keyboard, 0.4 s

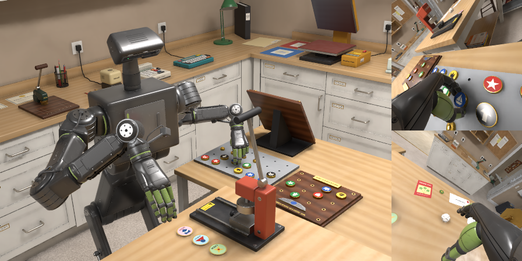R -124 708 1107, 0 100 0, 59 0 -80, 96, tips 15 -12 123, 21 106 124, 4 106 125, -13 107 122, -28 104 102. L 147 994 1920, 0 100 0, -10 0 100, 35, tips 14 -19 125, 24 -70 126, 6 -68 125, -10 -40 66, -21 -39 59. Base. Camera 1822, -2 40 92, 100 4 0

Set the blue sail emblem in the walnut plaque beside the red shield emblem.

L> x17 thumb 1 -10 -2 index -1 7 -2 middle 0 5 -2 ring 0 0 -5 little 0 -1 -3
